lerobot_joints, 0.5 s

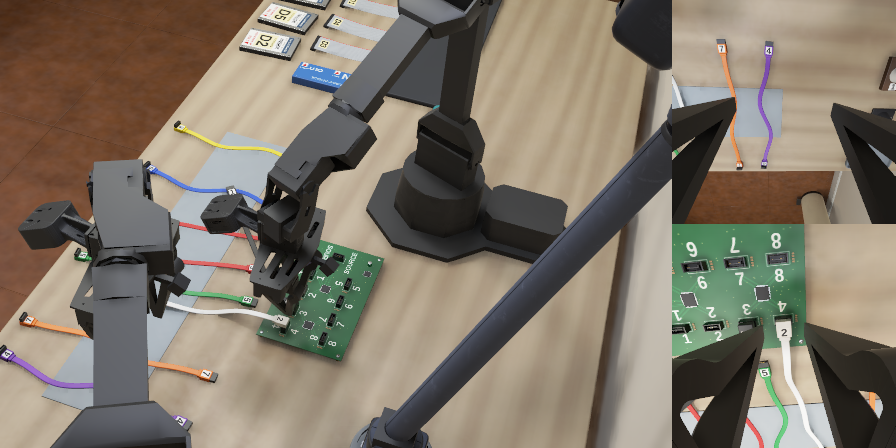R joints 67 4 117 1 60 68, 187 -157 69, -2 1 -100, 3 100 1, 28. L joints 62 29 56 0 99 61, 288 43 190, -3 4 -100, 2 100 4, 66. Camera -62 579 966, 19 -69 -70, -94 -32 7
{"right_j1.pos": 67.2, "right_j2.pos": 3.6, "right_j3.pos": 116.7, "right_j4.pos": 1.4, "right_j5.pos": 59.7, "right_j6.pos": 68.0, "right_grip.pos": 42, "left_j1.pos": 61.9, "left_j2.pos": 28.5, "left_j3.pos": 55.7, "left_j4.pos": 0.2, "left_j5.pos": 98.5, "left_j6.pos": 60.9, "left_grip.pos": 100}

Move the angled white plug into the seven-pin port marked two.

{"right_j1.pos": 66.6, "right_j2.pos": 7.9, "right_j3.pos": 119.0, "right_j4.pos": -0.3, "right_j5.pos": 52.9, "right_j6.pos": 67.0, "right_grip.pos": 36, "left_j1.pos": 61.9, "left_j2.pos": 28.5, "left_j3.pos": 55.7, "left_j4.pos": 0.2, "left_j5.pos": 98.5, "left_j6.pos": 60.9, "left_grip.pos": 100}
